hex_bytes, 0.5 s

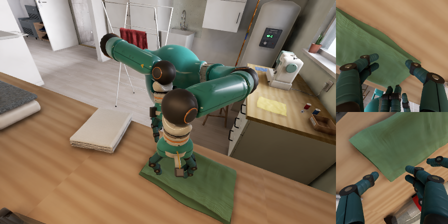R 14 398 354, 5 94 -34, 53 -31 -79, 58, tips 0 -38 145, 12 37 147, -12 37 147. L 46 402 254, 4 100 4, -100 4 -3, 59, tips 0 39 146, 12 -37 147, -12 -37 147. Camera 483, 5 60 80, 100 -8 0

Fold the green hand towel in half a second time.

97A6FD7E68D481038088980080080080080080080080080062AA0D8598C87A1C6E897800800800800800800800800800
